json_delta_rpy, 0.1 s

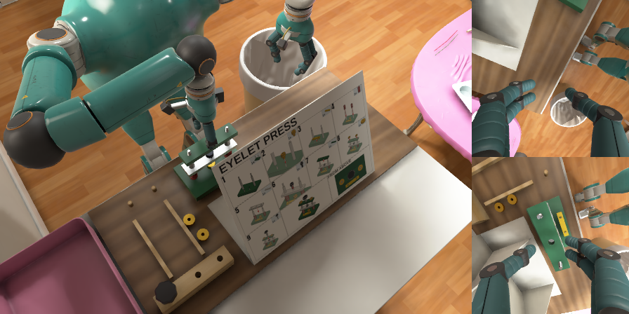R 414 -52 193, 3 -1 -100, -95 30 -3, 45, tips 0 -32 146, 12 31 147, -12 31 147. L 374 232 214, 0 0 -100, -93 -37 0, 46, tips 0 32 145, 12 -31 146, -12 -31 146. Base. Camera 834 -287 900, -40 31 -86, 60 80 1

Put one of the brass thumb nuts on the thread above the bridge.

{"right": {"position": {"x": -0.9, "y": -11.0, "z": 13.8}, "rotation": {"roll": 0.4, "pitch": -0.3, "yaw": -10.0}, "grip": 0.37}, "left": {"grip": 0.37}}
